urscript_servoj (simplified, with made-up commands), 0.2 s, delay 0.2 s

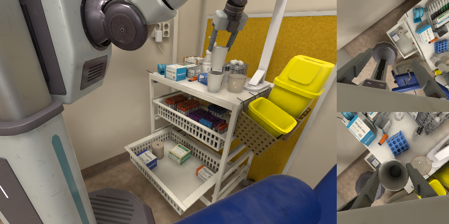R joints 15 128 -16 117 -44 28 -72, 408 -461 985, 41 15 -90, 33 -94 0, 67. L joints 154 -16 -147 63 -29 86 -172, 499 -54 1145, 0 0 -100, 0 -100 0, 104. Torso joints 571. Camera -340 -365 1064, 88 13 -46, 16 -99 2
right: servoj([0.2609, 2.2299, -0.2763, 2.0464, -0.7705, 0.4946, -1.2649])
right: rq_move(92)
left: servoj([2.6842, -0.2848, -2.5572, 1.0977, -0.5027, 1.5018, -3.0007])
left: rq_move(0)
set_torso([0.571])

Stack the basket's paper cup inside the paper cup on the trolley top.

right: servoj([0.2338, 2.1612, -0.3190, 2.0794, -0.7486, 0.3870, -1.2800])
right: rq_move(93)
left: servoj([2.6834, -0.2861, -2.5577, 1.0959, -0.5022, 1.5029, -3.0005])
